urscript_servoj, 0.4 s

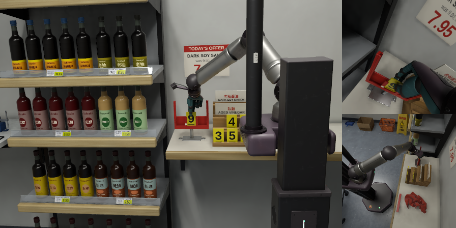R joints -17 61 38 77 -95 48 107, 618 368 142, 10 8 -99, 99 -12 9, 4, tips 16 37 124, 25 55 126, 7 56 125, -10 43 56, -22 42 51. Torso joints 791. Camera -1272 354 656, 96 6 -26, 5 -100 -4
servoj([-0.2993, 1.0631, 0.6551, 1.3511, -1.6590, 0.8419, 1.8754])
rq_move(245)
set_thumb([0.016, 0.037, 0.124])
set_index([0.025, 0.055, 0.126])
set_middle([0.007, 0.056, 0.125])
set_ring([-0.010, 0.043, 0.056])
set_little([-0.022, 0.042, 0.051])
set_torso([0.791])

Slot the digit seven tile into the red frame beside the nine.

servoj([-0.2726, 0.9726, 0.6962, 1.3635, -1.5645, 0.8731, 1.7791])
rq_move(206)
set_thumb([0.015, 0.030, 0.124])
set_index([0.023, 0.064, 0.125])
set_middle([0.006, 0.063, 0.125])
set_ring([-0.010, 0.040, 0.062])
set_little([-0.021, 0.038, 0.056])
